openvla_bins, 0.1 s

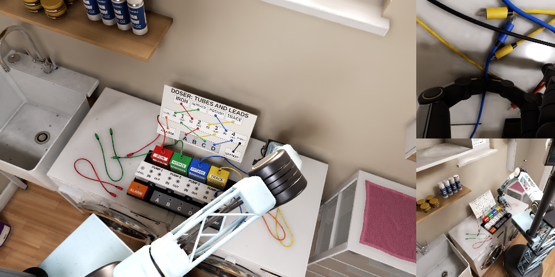R 248 197 1495, -7 53 84, -35 78 -52, 0, tips 0 -11 158, 30 105 172, 0 8 161, -30 105 171. Base. Camera 1401, 5 -48 -88

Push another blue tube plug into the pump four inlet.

128 127 126 128 128 128 0 128 128 128 128 128 128 128 128 128 128 128 128 128 128 128
